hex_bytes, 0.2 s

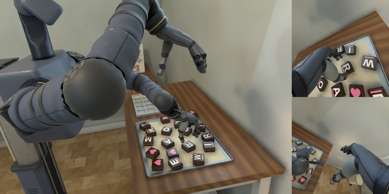R 82 193 606, 0 100 0, 100 0 5, 96, tips 15 -12 123, 21 106 124, 4 106 125, -13 107 122, -28 104 102. L 127 535 749, 0 100 -1, -87 0 -50, 52, tips 15 -13 124, 24 -81 125, 6 -81 125, -10 -40 66, -21 -39 60. Camera 601, -4 41 91, 99 10 0

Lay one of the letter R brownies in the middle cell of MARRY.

8008008008008008000008008008008008008008008008008008008008008008007E480F8DD80B7E47FF83C7FF7D0800800829800800821800800800800800800800
